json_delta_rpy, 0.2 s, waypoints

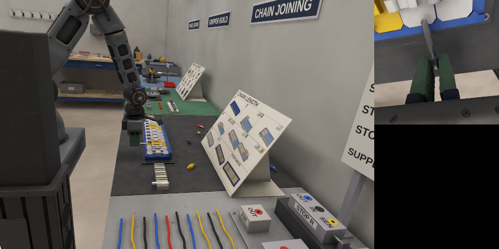R 184 -285 58, -1 0 -100, -100 -3 1, 10. Base. Camera -705 -313 456, 93 -18 -33, -17 -98 8

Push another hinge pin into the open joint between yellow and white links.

{"arm": {"position": {"x": 23.2, "y": 0.4, "z": -12.7}, "rotation": {"roll": 0.0, "pitch": -0.4, "yaw": 0.0}, "grip": 0.01}}
